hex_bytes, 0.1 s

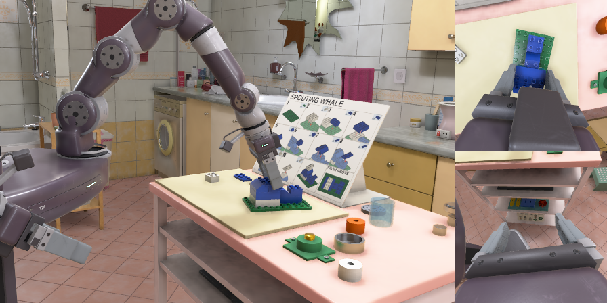R -249 299 677, 59 58 56, 71 -5 -70, 94. L 123 314 1137, 35 93 7, 19 1 -98, 62. Base. Camera 391, 1 21 98, 100 -2 0

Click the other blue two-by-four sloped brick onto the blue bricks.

8008008008008008000008027FF7FB8008008002DF800800800
